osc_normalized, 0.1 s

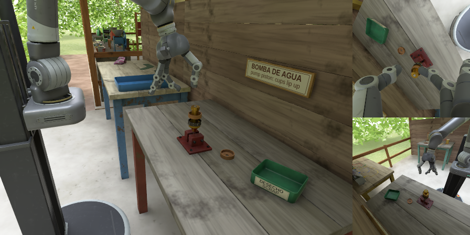R 507 -269 1130, 29 -13 -95, -72 63 -31, 39, tips 0 -35 175, 30 120 161, 0 27 176, -30 119 162. Camera 184 -966 1334, 36 85 -40, 92 -38 1

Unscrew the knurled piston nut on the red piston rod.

[0.013, 0.011, -0.004, 0.006, 0.005, 0.007, 0.64, 0.000, 0.000, 0.000, 0.000, 0.000, 0.000, 0.000, 0.000, 0.000, 0.000, 0.000, 0.000]
